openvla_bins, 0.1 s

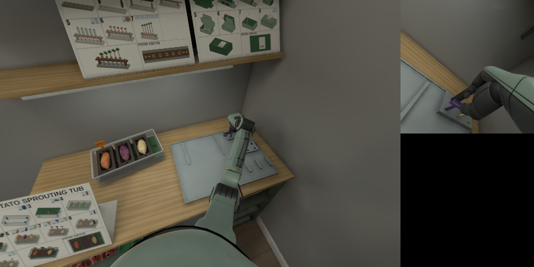R 211 -31 984, 16 45 88, -18 -86 48, 5, tips 19 39 149, 21 75 151, 8 52 90, -13 48 79. Base. Camera 798, 0 -70 -71

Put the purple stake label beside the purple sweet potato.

128 130 130 128 128 128 12 128 128 128 128 128 128 128 128 128 128 128 128 128 128 128
